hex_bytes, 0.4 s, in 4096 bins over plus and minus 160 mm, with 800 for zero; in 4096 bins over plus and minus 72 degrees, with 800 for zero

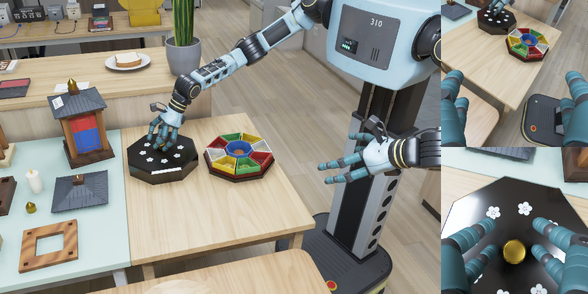R -218 722 1065, -50 82 -28, -50 0 87, 41, tips 19 -29 131, 19 29 131, -19 29 131, -19 -29 131. L 284 515 696, -54 54 64, 69 -15 71, 112, tips 19 66 131, 19 -66 131, -19 -66 131, -19 66 131. Base. Camera 1611, 0 57 82, 100 0 0

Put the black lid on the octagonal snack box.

7E4803829800800800A05800800800800800800800800800800800800800800800800800800000800800800800800800800800800800800800800800800
